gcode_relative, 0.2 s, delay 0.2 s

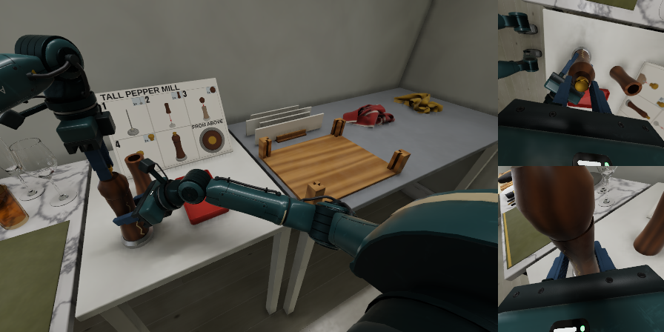R 573 5 94, 52 73 -44, 81 -58 0, 45. L 569 2 232, 0 0 -100, 98 -19 0, 34. Base. Camera 102 -48 510, 67 -44 -60, -55 -83 0

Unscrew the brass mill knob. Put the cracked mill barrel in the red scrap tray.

T1 G91 G1 X0.0 Y0.0 Z0.0 A0.0 B0.0 C0.0 S35.7
T2 G91 G1 X0.1 Y0.0 Z0.0 A0.0 B0.5 C-23.8 S34.4
